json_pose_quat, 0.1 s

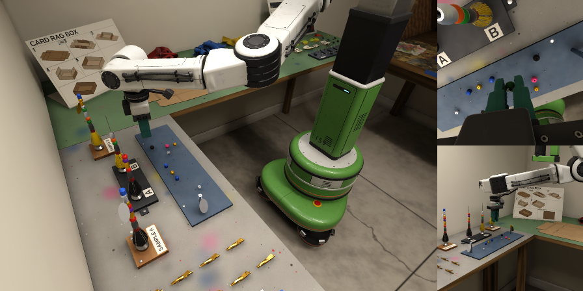R 869 -92 950, 0 0 -100, -27 -96 0, 13. Base. Camera 1029 573 1447, -42 -63 -65, -84 55 0
{"arm": {"position": [0.869, -0.092, 0.950], "rotation": [0.001, -0.991, 0.136, -0.001], "gripper": 0.013}, "base": [0.000, 0.000, 0.000]}

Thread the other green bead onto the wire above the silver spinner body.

{"arm": {"position": [0.887, -0.091, 1.003], "rotation": [0.001, -0.996, 0.093, -0.001], "gripper": 0.000}}
